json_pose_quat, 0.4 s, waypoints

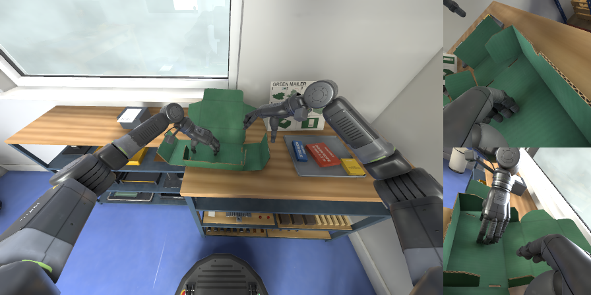R 540 -138 151, 1 16 -99, 54 83 13, 96, tips 15 -12 123, 21 101 126, 4 106 125, -12 107 121, -28 104 102. L 559 75 16, 6 -2 -100, 11 99 -1, 80, tips 15 2 124, 21 -94 125, 4 -93 125, -12 -93 122, -28 -95 107. Base. Head 0 42. Camera 122 -1 520, 68 0 -73, 0 -100 0
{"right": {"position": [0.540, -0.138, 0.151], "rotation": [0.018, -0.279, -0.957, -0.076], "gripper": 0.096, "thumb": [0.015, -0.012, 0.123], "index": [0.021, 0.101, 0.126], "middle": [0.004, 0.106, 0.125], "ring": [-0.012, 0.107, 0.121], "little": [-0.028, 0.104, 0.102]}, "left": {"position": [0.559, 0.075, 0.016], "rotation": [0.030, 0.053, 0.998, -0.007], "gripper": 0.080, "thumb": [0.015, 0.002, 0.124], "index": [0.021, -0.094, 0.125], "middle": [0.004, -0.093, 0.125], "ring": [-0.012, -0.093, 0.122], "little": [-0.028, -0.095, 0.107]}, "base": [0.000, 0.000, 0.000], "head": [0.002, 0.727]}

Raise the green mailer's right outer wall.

{"right": {"position": [0.539, -0.155, 0.139], "rotation": [-0.050, -0.154, -0.979, -0.127], "index": [0.021, 0.106, 0.124]}, "left": {"position": [0.558, 0.077, 0.001], "rotation": [0.025, 0.054, 0.998, -0.010], "gripper": 0.065, "thumb": [0.015, -0.002, 0.125], "index": [0.021, -0.092, 0.125], "ring": [-0.012, -0.094, 0.122], "little": [-0.028, -0.094, 0.107]}}
